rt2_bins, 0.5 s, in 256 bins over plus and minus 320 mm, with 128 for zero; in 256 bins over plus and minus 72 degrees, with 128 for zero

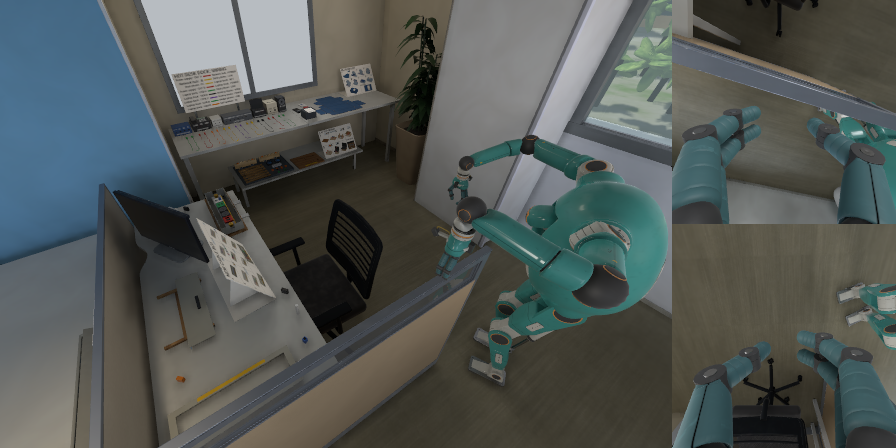R 511 -282 850, -2 -3 -100, -92 38 0, 29, tips 0 -23 145, 12 22 147, -12 22 146. L 369 486 1118, 1 0 -100, -16 -99 0, 51, tips 0 35 146, 12 -33 147, -12 -34 146. Base. Camera 324 1149 1815, 44 -61 -66, -82 -57 -3

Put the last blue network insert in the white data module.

0 128 128 128 128 128 128 197 128 128 128 128 128 128 128 128 128 128 128 128 128 128 128 151 128 128 128 128 128 128 128 128 128 123 132 130
